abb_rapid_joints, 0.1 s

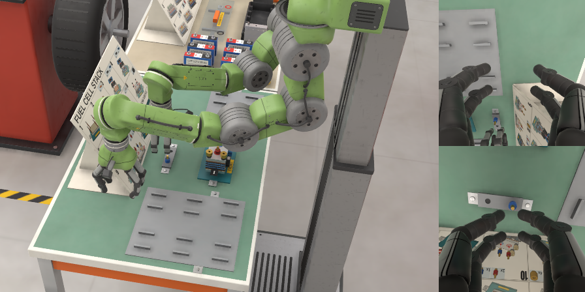R joints -38 13 18 80 124 143 64, 437 86 72, 0 0 -100, -15 99 0, 17, tips 19 -17 147, 18 16 147, -18 17 146, -18 -17 147. L joints 18 -11 68 52 125 142 -76, 491 329 134, 0 0 -100, 100 -6 0, 60, tips 18 38 147, 18 -38 146, -18 -38 146, -18 38 147. Torso joints 818. Base. Camera 117 1385 1296, 8 -73 -67, -99 -16 5
T_ROB_R: MoveAbsJ [-38.4,13.2,17.6,79.6,124.1,142.8,63.7], vmax, fine, tool0;
T_ROB_R: g_MoveTo 16.9;
T_ROB_R: Set_thumb [18.6,-16.8,146.6];
T_ROB_R: Set_index [18.4,16.2,146.9];
T_ROB_R: Set_middle [-18.4,16.6,146.5];
T_ROB_R: Set_ring [-18.4,-16.6,146.7];
T_ROB_L: MoveAbsJ [17.6,-10.8,68.3,52.4,124.7,141.7,-76.0], vmax, fine, tool0;
T_ROB_L: g_MoveTo 59.6;
T_ROB_L: Set_thumb [18.3,37.7,146.7];
T_ROB_L: Set_index [18.4,-37.9,146.5];
T_ROB_L: Set_middle [-18.4,-37.8,146.4];
T_ROB_L: Set_ring [-18.4,37.8,146.7];
Set_torso [818.5];
Set_base [0.0,0.0,0.0];

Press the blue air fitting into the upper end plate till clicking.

T_ROB_R: MoveAbsJ [-38.5,14.3,14.3,78.9,128.1,137.4,67.8], vmax, fine, tool0;
T_ROB_R: g_MoveTo 16.5;
T_ROB_R: Set_index [18.4,16.1,146.9];
T_ROB_R: Set_middle [-18.4,16.2,147.2];
T_ROB_R: Set_ring [-18.4,-16.8,147.0];
T_ROB_L: g_MoveTo 60.0;
T_ROB_L: Set_thumb [18.3,37.6,146.7];
T_ROB_L: Set_index [18.4,-38.4,146.2];
T_ROB_L: Set_middle [-18.4,-38.1,146.4];
T_ROB_L: Set_ring [-18.4,38.7,146.7];
Set_base [-0.1,0.0,0.0];
